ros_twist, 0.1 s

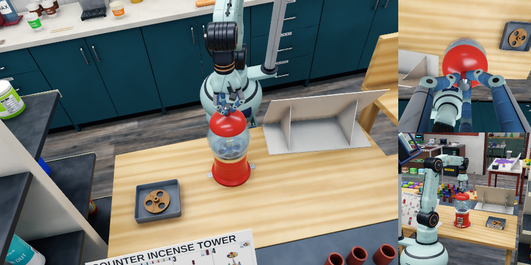R 395 -124 344, -1 0 -100, -48 -88 0, 19, tips 0 -17 145, 16 2 145, -14 13 146. Base. Camera 1082 -255 939, -71 3 -70, 16 98 -12

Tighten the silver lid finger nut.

twist: {linear: {x: 0.000, y: 0.000, z: 0.000}, angular: {x: 0.00, y: 0.00, z: 0.00}}
gripper: {position: 0.006}
thumb: {thumb_x: -0.005, thumb_y: -0.075, thumb_z: 0.035}
index: {index_x: 0.110, index_y: -0.015, index_z: 0.045}
middle: {middle_x: -0.075, middle_y: 0.110, middle_z: 0.060}
cmd_vel: {linear: {x: 0.000, y: 0.000}, angular: {z: 0.00}}
